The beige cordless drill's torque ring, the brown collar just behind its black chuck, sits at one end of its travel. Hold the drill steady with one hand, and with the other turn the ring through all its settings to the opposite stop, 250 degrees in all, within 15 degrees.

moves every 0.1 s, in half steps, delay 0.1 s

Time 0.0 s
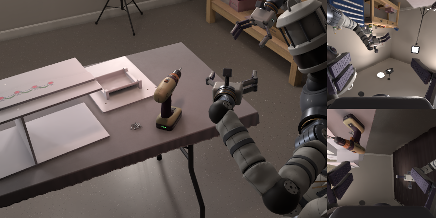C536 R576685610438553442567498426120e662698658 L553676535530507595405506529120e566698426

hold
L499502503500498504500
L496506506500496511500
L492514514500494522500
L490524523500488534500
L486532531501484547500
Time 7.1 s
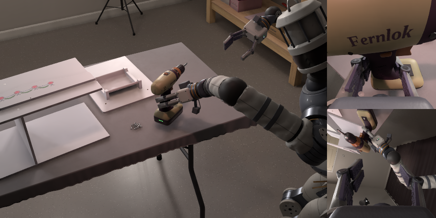C536 R566698614426535443566528431080e669706657 L495738593422549539555524580046e549677512

R461544511514502535500 L502492493504526499500
R459542509514502535500 L502494493501526497500
R456540508516504537500 L499494492501526497500
R455540506516506537500 L499494492502526499500
R460534502516506530500 L500494494504522499500
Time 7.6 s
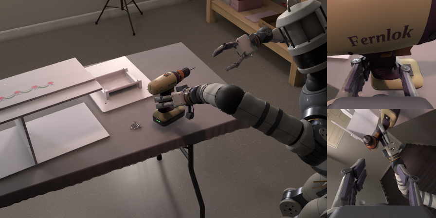C536 R554709617417516447552557436070e669709658 L494738591434549557573524564046e545677501

R470524501512506519500 L500494496504516499500
R481514501507504512500e481512505 L500494496502510499500
R485510499504502511500e486528503 L503494497502510499500
R485512499504502511500e483538500 L503492497503510497500
R485512499504504511500e487538501 L502494495503508497500
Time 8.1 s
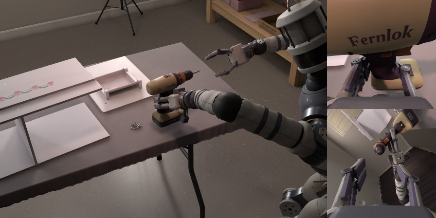C536 R547715617413504450537571441070e662713659 L494738590444549567583524551046e543679494

R487508499504504509500e489534500 L500492496501508497500
R490502497503502507500e489520500 L501492497502506499500
R496502500
hold
hold
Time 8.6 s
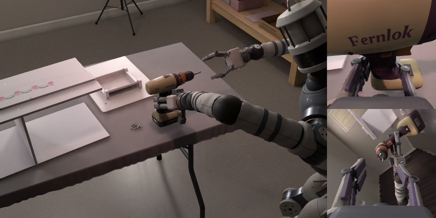C536 R544716617412500452532575442070e660718659 L493738590448549570585523547046e542679492

hold
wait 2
R504498499 L504492499503500497500
hold
hold
R499500498
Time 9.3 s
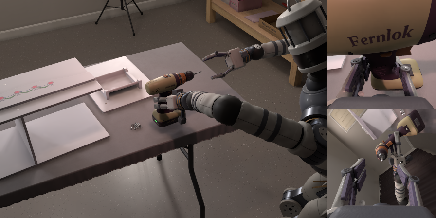C536 R544716617412500452532575442070e661718659 L494738590448549570585522547046e542679492

R491500493
R478500487
R457502478499500503500
R442504467
R432502462
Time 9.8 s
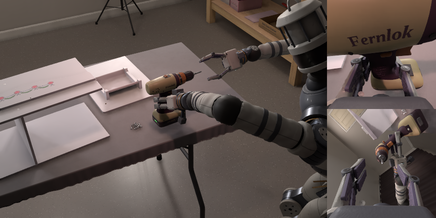C536 R537717613412499452531575442070e650720660 L494738590448549570585522547045e542679492

R431500460
R436500462
R442500467
R455500477
R468500482
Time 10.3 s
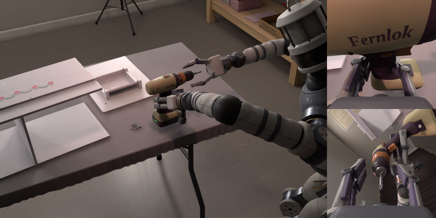C536 R520717603413499452531575442070e631717658 L494738590448549570585522547045e542679492

R481500490
R491498493
R496498495499500503500
hold
hold
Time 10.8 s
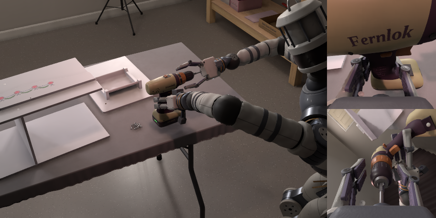C536 R516717601412498452531575441070e628717657 L494738590448549570585522547045e542679492

hold
hold
R503500501500500500460
R503500501500500500460
R502498499500500500460
hold
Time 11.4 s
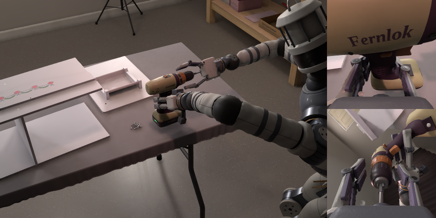C536 R516717601412498452530575441070e628718657 L494738590448549570585522547045e542679492

R502498499500500500460
R502500499500500500460
R502498499500500500490
R502498499500500500490
R502498499489500494490
R502500499470500484500
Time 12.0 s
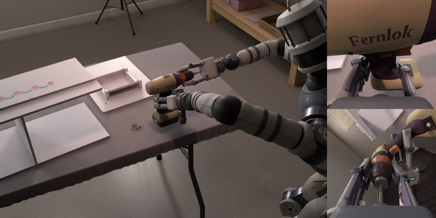C536 R516717601412498452531575441045e628717657 L494738590448549570585522547045e542679492

R502500499446500471500
R502500499425498460500
R502498499409498452500 L504492499502500499500
R502498499405498449500e500494500
R502498499403498449500
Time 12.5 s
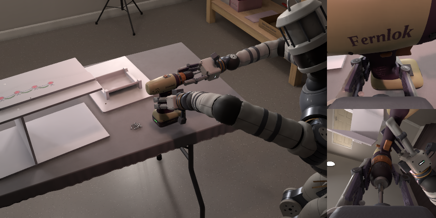C536 R516717601412498452546524414045e628718657 L494738590448549570585522547045e542679492

R501500497403498449500e498492501
R501500497403498447500
R501498497398498445500
R501496497398498447500
R501500497401498448500
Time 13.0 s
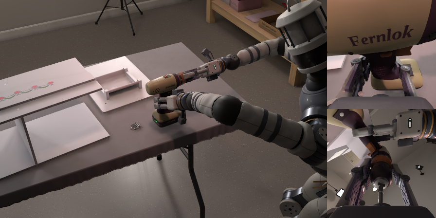C536 R516717601412499453536432436045e628717657 L494738590448549570585522547046e542679492

R499500498401496448500e497498499
R501498497404496451500
R501498497396498446500
R501498497398498445500
R499498498403498449500e497500499
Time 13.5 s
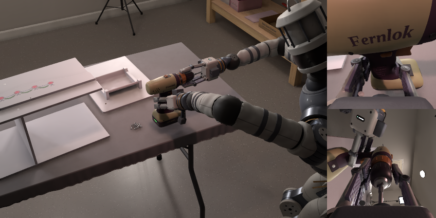C536 R516717601412499452487404526045e628716657 L494738590449549571585522547046e542679492

R501498497402498452500
R501498497402498450500
R501498497402498450500e497498499
R499498498407500452500
R500498500406500450500
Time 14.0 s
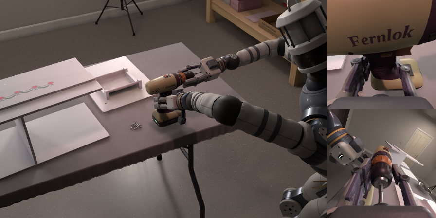C536 R516717601413499452456459580045e628717657 L494738590449549571586522547046e542679492

R500496500422500459500
R500498500442500471500
R500498500457500478500
R500498500470500484500
R502498499484502491500
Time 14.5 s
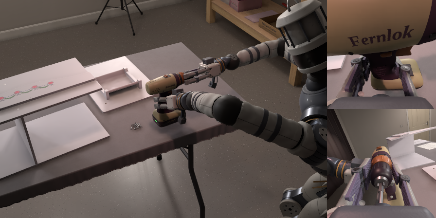C536 R516717601413498452453530583045e628718657 L494738590449549571586522547046e542679492

hold
hold
hold
hold
R499498498499500498525
